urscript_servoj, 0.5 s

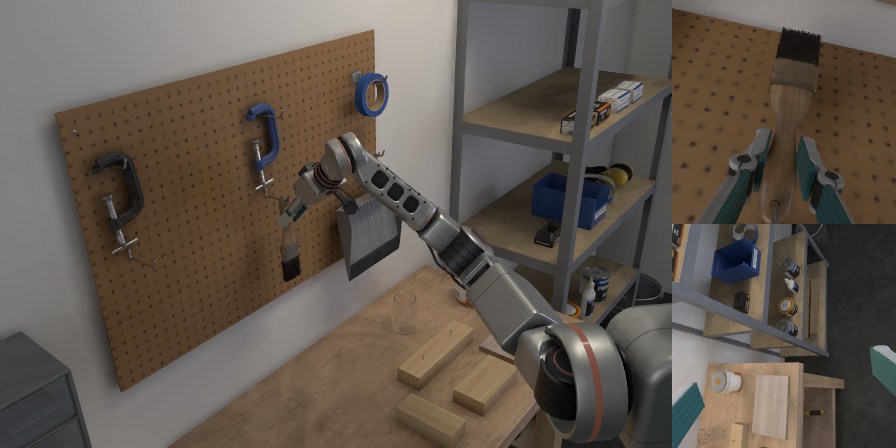R joints 152 48 -84 101 -124 136 44, 426 -289 651, 68 0 -73, -45 -78 -42, 144. L joints 100 13 47 70 -20 -117 11, 572 765 502, 47 49 -73, -71 71 1, 26. Torso joints 356. Camera -839 732 1176, 89 -5 -44, -7 -100 -4
servoj([2.6473, 0.8384, -1.4624, 1.7708, -2.1690, 2.3751, 0.7642]) # right
rq_move(0) # right
servoj([1.7424, 0.2192, 0.8162, 1.2187, -0.3571, -2.0456, 0.1857]) # left
rq_move(209) # left
set_torso([0.356])

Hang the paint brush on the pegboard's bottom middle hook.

servoj([1.7431, 0.2410, 0.8141, 1.1767, -0.3515, -2.0136, 0.1924]) # left
rq_move(255) # left
